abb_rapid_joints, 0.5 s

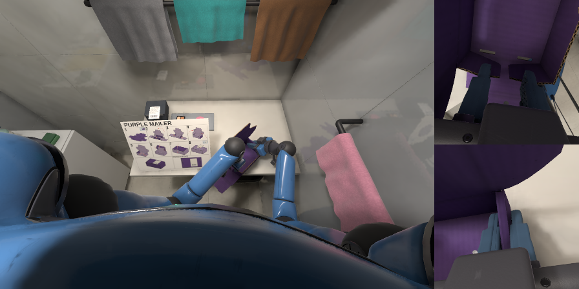R joints 4 1 95 39 -72 -61, 532 -112 35, 42 57 -71, 80 -59 0, 13. L joints -39 4 110 0 -109 3, 377 -26 67, 6 -5 -100, -59 -81 1, 37. Torso joints 754. Base. Camera 91 9 802, 47 7 -88, 15 -99 0
T_ROB_R: MoveAbsJ [3.7,0.6,95.4,38.7,-72.2,-61.4], vmax, fine, tool0;
T_ROB_R: g_MoveTo 12.9;
T_ROB_L: MoveAbsJ [-38.8,3.6,109.5,0.4,-108.5,2.8], vmax, fine, tool0;
T_ROB_L: g_MoveTo 37.0;
Set_torso [754.2];
Set_base [0.0,0.0,0.0];

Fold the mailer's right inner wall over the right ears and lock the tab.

T_ROB_R: MoveAbsJ [3.3,0.4,95.2,38.7,-72.1,-61.5], vmax, fine, tool0;
T_ROB_R: g_MoveTo 6.8;
T_ROB_L: MoveAbsJ [-38.7,3.2,107.2,0.3,-106.4,2.5], vmax, fine, tool0;
T_ROB_L: g_MoveTo 38.4;
Set_torso [752.8];
Set_base [0.2,-0.2,0.0];
